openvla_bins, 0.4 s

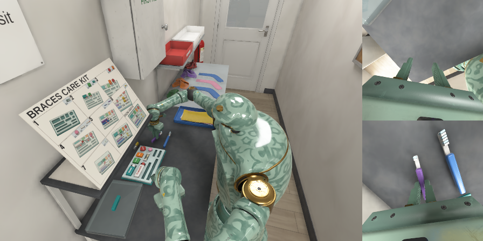R -170 108 1297, 1 80 60, 87 30 -40, 13. L -42 362 788, 1 79 62, 85 -34 41, 50. Base. Camera 887, 0 -80 -60

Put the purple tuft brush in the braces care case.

130 119 119 128 124 127 23 128 128 128 128 128 128 116 128 128 128
